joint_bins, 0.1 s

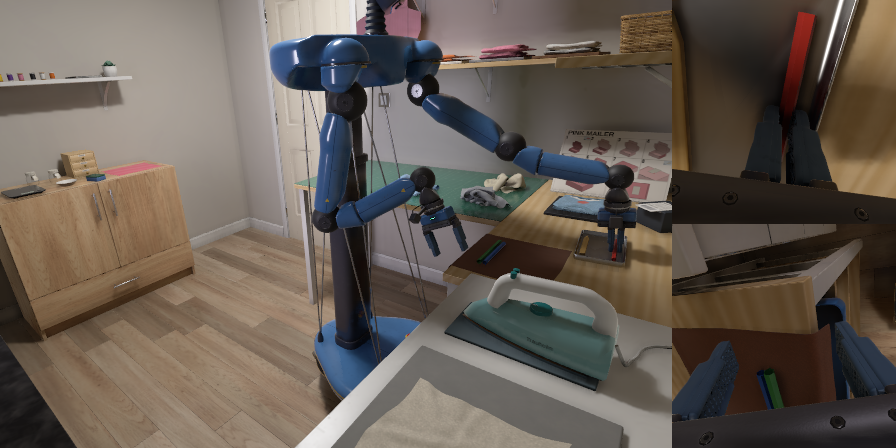R joints -32 -19 138 -13 -97 -62, 357 -102 863, 43 0 -90, -90 0 -43, 85. L joints 6 53 30 0 -76 -91, 729 279 818, 13 1 -99, 99 9 13, 11. Torso joints 636. Base. Camera 831 -1129 1380, -63 69 -36, 76 65 -6

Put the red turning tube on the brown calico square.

128 128 128 128 128 128 231 128 124 138 128 121 128 24 128 128 128 128
